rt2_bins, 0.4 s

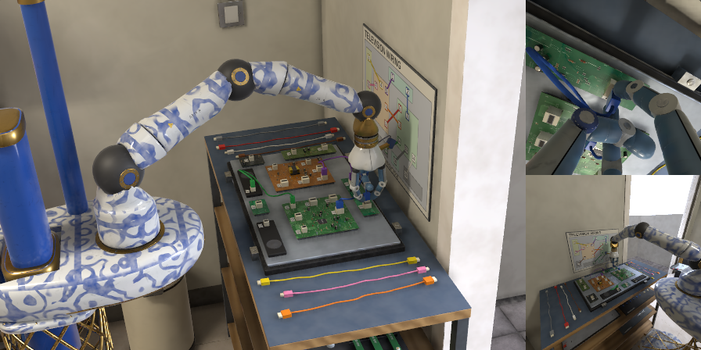R 666 91 71, 2 1 -100, -6 -100 -1, 23, tips 0 29 103, 14 1 149, -14 5 149. Base. Camera 119 -1454 1053, 15 86 -49, 98 -21 -6

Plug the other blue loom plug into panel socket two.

0 128 128 128 128 128 128 247 128 118 142 128 128 128 128 128 128 128 128 128
